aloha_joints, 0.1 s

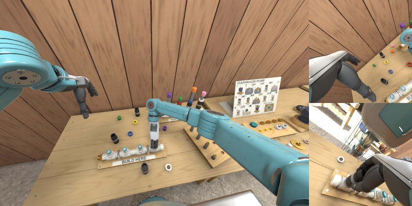R joints 63 9 -77 56 93 -97 -119, 406 -68 128, 0 0 -100, -96 27 0, 34, tips 14 21 125, 22 70 126, 4 70 126. L joints 79 41 -51 127 59 -109 67, 441 173 439, 0 0 -100, -100 0 0, 96, tips 15 12 123, 21 -106 124, 4 -106 125. Torso joints 399. Base. Camera 122 -14 701, 72 -13 -68, -17 -98 0
[1.374, 0.723, -0.899, 2.209, 1.027, -1.910, 1.163, 1.00, 0.015, 0.012, 0.123, 0.021, -0.106, 0.124, 0.004, -0.106, 0.125, 1.094, 0.158, -1.341, 0.978, 1.618, -1.700, -2.075, 0.35, 0.014, 0.021, 0.125, 0.022, 0.070, 0.126, 0.004, 0.070, 0.126, 0.399, 0.000, 0.000, 0.000]

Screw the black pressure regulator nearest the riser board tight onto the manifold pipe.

[1.375, 0.721, -0.900, 2.208, 1.027, -1.911, 1.164, 1.00, 0.015, 0.012, 0.123, 0.021, -0.106, 0.124, 0.004, -0.106, 0.125, 1.051, 0.272, -1.300, 1.119, 1.661, -1.543, -1.799, 0.20, 0.015, 0.028, 0.124, 0.021, 0.067, 0.125, 0.004, 0.069, 0.125, 0.399, 0.000, 0.000, 0.000]
